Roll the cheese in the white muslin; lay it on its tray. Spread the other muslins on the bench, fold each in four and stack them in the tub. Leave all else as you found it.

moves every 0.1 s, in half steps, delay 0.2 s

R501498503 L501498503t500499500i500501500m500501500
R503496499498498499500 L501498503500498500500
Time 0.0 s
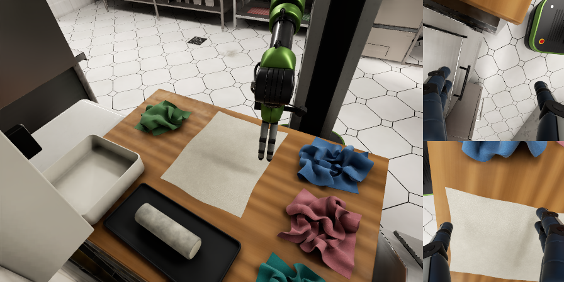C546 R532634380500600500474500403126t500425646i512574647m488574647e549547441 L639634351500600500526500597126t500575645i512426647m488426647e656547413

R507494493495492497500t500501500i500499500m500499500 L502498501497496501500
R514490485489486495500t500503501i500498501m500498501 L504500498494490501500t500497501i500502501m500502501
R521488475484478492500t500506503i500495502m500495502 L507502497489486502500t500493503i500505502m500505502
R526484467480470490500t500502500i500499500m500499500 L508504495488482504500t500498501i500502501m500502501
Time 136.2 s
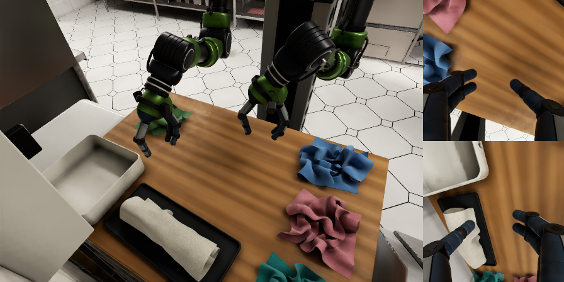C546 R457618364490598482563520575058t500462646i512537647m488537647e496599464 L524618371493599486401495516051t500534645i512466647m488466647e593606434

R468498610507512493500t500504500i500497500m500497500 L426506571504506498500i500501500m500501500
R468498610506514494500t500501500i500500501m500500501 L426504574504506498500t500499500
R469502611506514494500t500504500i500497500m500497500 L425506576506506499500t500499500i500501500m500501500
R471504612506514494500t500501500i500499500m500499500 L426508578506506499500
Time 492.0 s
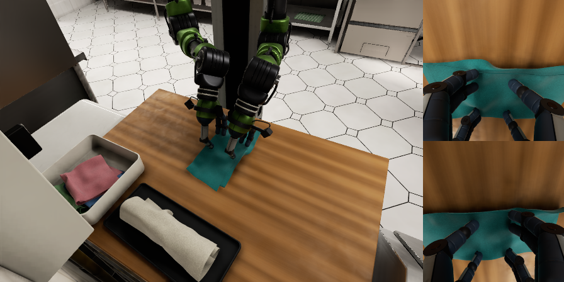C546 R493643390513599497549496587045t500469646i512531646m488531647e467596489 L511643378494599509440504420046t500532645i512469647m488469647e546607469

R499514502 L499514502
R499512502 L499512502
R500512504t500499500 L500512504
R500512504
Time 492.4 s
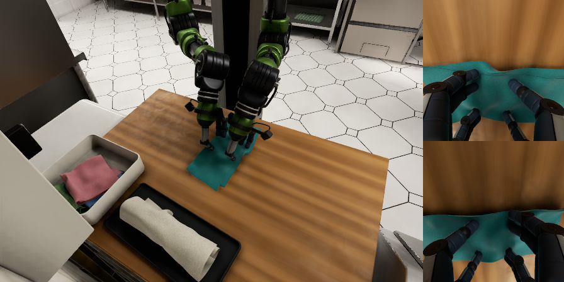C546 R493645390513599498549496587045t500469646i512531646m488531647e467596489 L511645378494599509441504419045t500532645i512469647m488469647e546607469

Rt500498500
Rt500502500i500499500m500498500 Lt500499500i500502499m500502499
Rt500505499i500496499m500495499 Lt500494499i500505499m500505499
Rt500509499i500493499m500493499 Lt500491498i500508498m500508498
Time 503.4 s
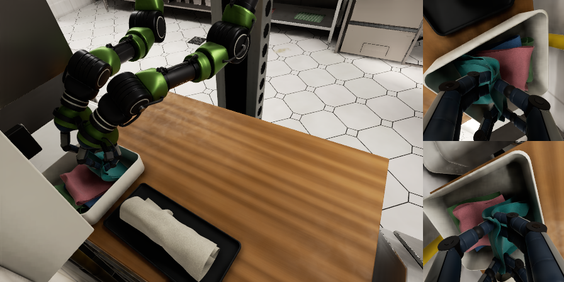C546 R401627368488599489572516567000t500492642i512509644m488509644e439585471 L417627354468595496417470452001t500509642i512490644m488491644e507584430

R498500499 L499502497
R494502494 L497502493
R490504489 L493506488
R485508486501500503500 L488508485501500503500
R481508481 L484510480
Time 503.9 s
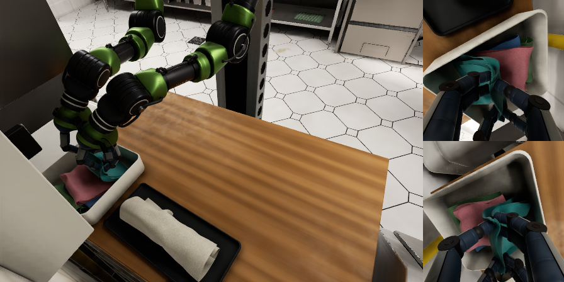C546 R401628368488599489572516567000t500492642i512509644m488509644e439584471 L416628354468595496417470452001t500509642i512490644m488491644e506583429

R480512480 L481510478
R479512477501502503500 L482512476501500503500
R479512477502502504500 L482514476
R479512477 L484514478501500503500
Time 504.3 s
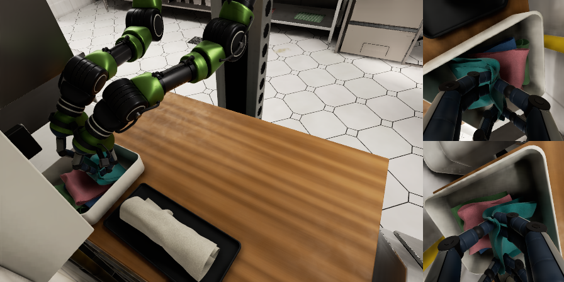C546 R398629365487599489572517567000t500492642i512509644m488509644e438581468 L414629351467594497418470452001t500509642i512490644m488491644e504580427

R481512481 L485512479
R484510485501500503500 L489510484501498503500
R489508491 L493508488
hold
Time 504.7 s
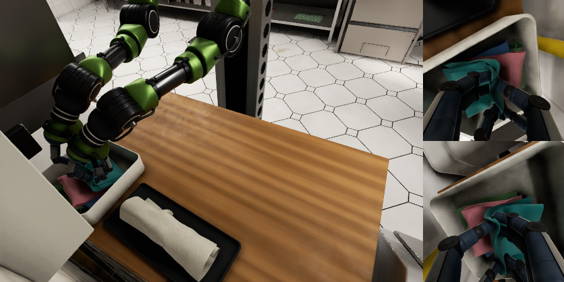C546 R395632361486598490572517567000t500492642i512509644m488509644e436576463 L410631347466594497418469452001t500509642i512490644m488491644e501574422

hold
L504498500500500500500
R501498503
hold
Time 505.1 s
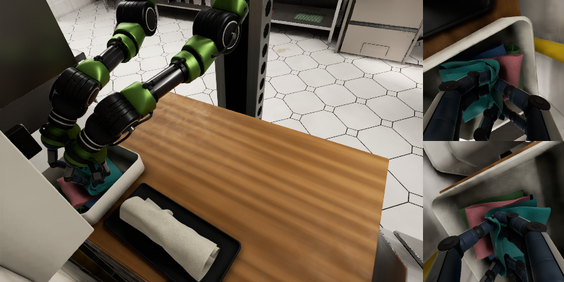C546 R394633359485598491572517567000t500492642i512509644m488509644e435574461 L409633346465594497418469451001t500509642i512490644m488491644e499570420

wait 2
L503498502
Rt500517491i500487494m500486494 Lt500482491i500515494
R501496503t500515493i500488495m500487495 Lt500484491i500514494m500513494
Rt500512495i500491496m500490496 Lt500486494i500512496m500511496
Rt500508497i500494498m500493498 L504498500t500490496i500508497m500508497
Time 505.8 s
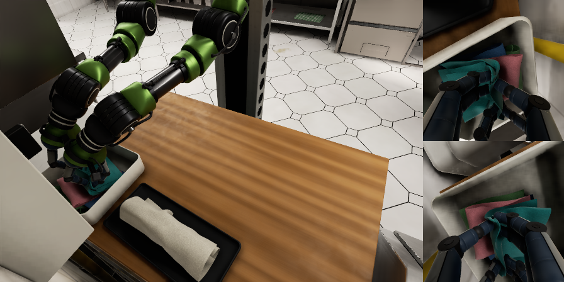C546 R394633359485598491572517567000t500492642i512509644m488509644e435573461 L409633345465594498418469451001t500509642i512490644m488491644e499570420

Rt500506498i500495498m500494498 L504496500t500492497i500507498m500506498
R502496501t500503499i500498499m500497499 Lt500496499i500504499m500503499
Rt500497502i500503501m500502501 Lt500503501i500498500m500497501
Rt500492503i500506502m500506502 L503496502t500507503i500494502m500493502
R501496503t500492502i500506501m500507501 Lt500508503i500493502m500493502
Rt500494501i500504501m500505501 Lt500506502i500495501
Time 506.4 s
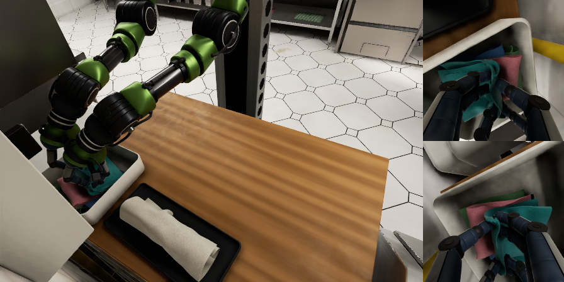C546 R393633359485598491572517567004t500490644i512511646m488510645e435573461 L409632345466594497418469451005t500511643i512489645m488489645e499570420

Rt500495500i500504500m500504500 Lt500505500i500495500m500495500
R501496503m500503500 L502494504
R502494501t500496500i500504500m500504500 L501492503t500503500i500497500m500496500
R500490500m500504500 L501490503t500503500i500497500m500497500
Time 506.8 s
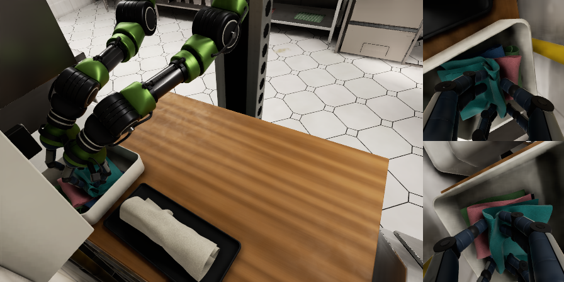C546 R393632359485598491572518567018t500482645i512517646m488517646e435573461 L409632345466594498418469451020t500519646i512482647m488482646e499570420

R500488500t500497500i500503500 L499490502i500497500m500497500
R498488499m500502500 L500488500
R498488499 L500488500
Ri500501500 L502490501
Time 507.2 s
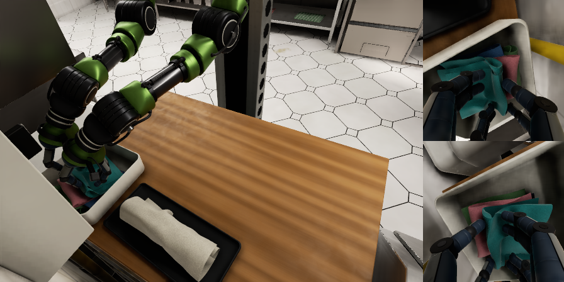C546 R393631359485598491572518567025t500478645i512520646m488521646e435573460 L409631345466594497418469451027t500522645i512479647m488479646e499570420

hold
R501490503 L502488504
R502482504 L504482505
R502472504 L503470507
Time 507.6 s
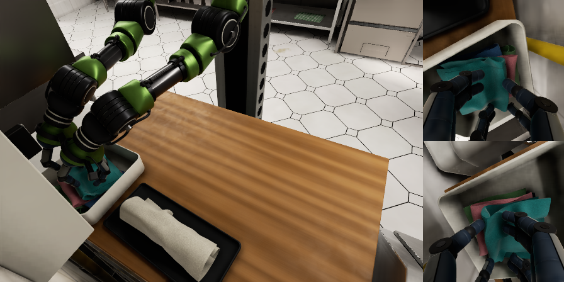C546 R393630358485598491572517567027t500477645i512521647m488521646e435572460 L409630344466594498418469451028t500523645i512478647m488478646e499569419

R504464505 L506462509
R508460505 L512460508
R515460507 L516460508
R517466506 L520466506
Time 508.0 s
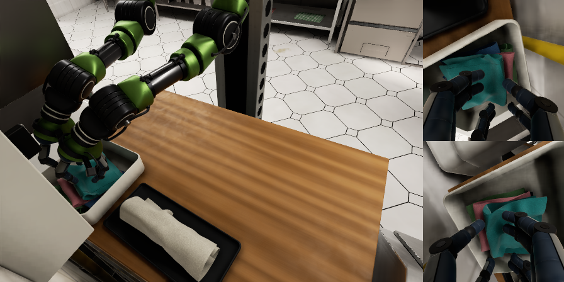C546 R393626358485598490572518567027t500477645i512521647m488521646e435573460 L409626345465594497418469451028t500523645i512478647m488478646e499571420

R517474506 L520474506
hold
L508490503
R502496504
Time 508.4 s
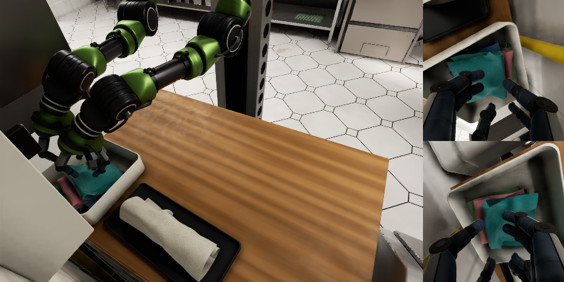C546 R395622359485598490572518567027t500477645i512521647m488521646e436574461 L412622345466594497418469451028t500523645i512478647m488478646e502574422

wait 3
L502498504
hold
R500496504
hold
hold
